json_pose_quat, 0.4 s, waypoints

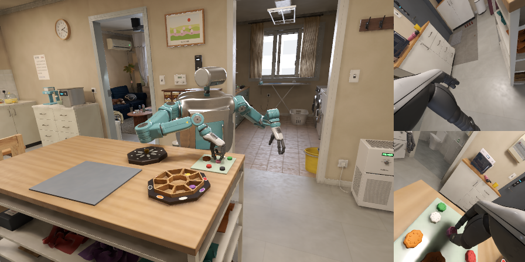R 494 -77 885, 0 0 -100, 74 67 0, 6, tips 15 32 124, 16 62 125, 7 43 74. L 332 387 815, -19 0 -98, -98 0 19, 96, tips 15 12 123, 21 -106 124, 4 -106 125. Base. Camera 1461 -458 1337, -92 26 -28, 28 96 -4
{"right": {"position": [0.494, -0.077, 0.885], "rotation": [0.001, -0.407, -0.913, -0.001], "gripper": 0.006, "thumb": [0.015, 0.032, 0.124], "index": [0.016, 0.062, 0.125], "middle": [0.007, 0.043, 0.074]}, "left": {"position": [0.332, 0.387, 0.815], "rotation": [0.068, 0.704, -0.704, -0.067], "gripper": 0.096, "thumb": [0.015, 0.012, 0.123], "index": [0.021, -0.106, 0.124], "middle": [0.004, -0.106, 0.125]}, "base": [0.000, 0.000, 0.000]}

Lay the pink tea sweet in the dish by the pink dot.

{"right": {"position": [0.493, -0.077, 0.885], "gripper": 0.000, "thumb": [0.015, 0.035, 0.123], "index": [0.016, 0.058, 0.125], "middle": [0.007, 0.043, 0.073]}}
